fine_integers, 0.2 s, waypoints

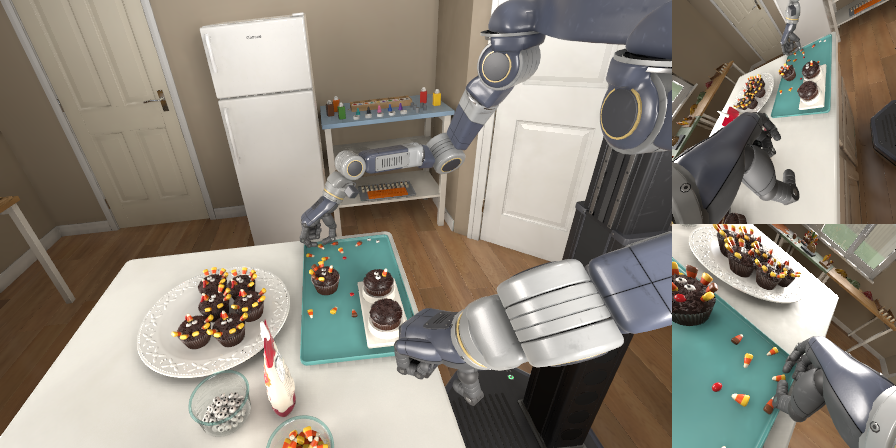R 552 -185 7, -3 12 -99, 98 20 0, 4, tips 17 33 106, 18 61 108, 7 43 74, -10 40 66, -22 39 59. L 388 349 148, -1 -1 -100, -58 82 0, 31, tips 16 -15 108, 16 -79 108, 6 -44 74, -10 -40 66, -21 -39 59. Base. Camera 495 651 575, 1 -86 -52, -99 5 -10
55206,-18466,663,-19274,-23521,-1216,368,1749,3322,10641,1840,6062,10809,658,4318,7368,-973,3994,6577,-2166,3909,5915,38788,34914,14803,9456,-29883,72,3107,1554,-1502,10771,1573,-7856,10809,638,-4361,7411,-972,-4008,6593,-2142,-3922,5947,0,0,0

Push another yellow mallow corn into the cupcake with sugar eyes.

55256,-18569,560,-19225,-23571,-1218,9,1748,3499,10639,1840,5562,10809,657,4324,7384,-978,4037,6557,-2146,3905,5912,38795,34917,14859,9456,-29881,78,3055,1543,-1489,10741,1521,-7855,10796,639,-4364,7406,-977,-4016,6570,-2105,-3927,5940,-22,31,1
